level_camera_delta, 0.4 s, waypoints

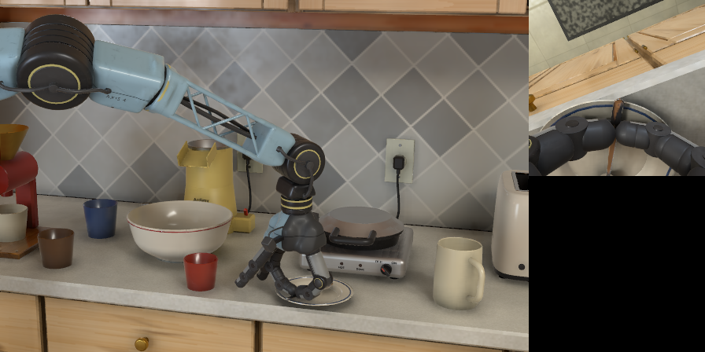R 68 582 1420, 2 100 7, -78 -3 63, 0, tips 0 -14 157, 30 116 165, 0 9 160, -30 109 169. Camera 1512, 0 24 97, 100 -1 0

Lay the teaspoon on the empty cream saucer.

R500501500500500500502t500498500i500501499m500501500r500500499
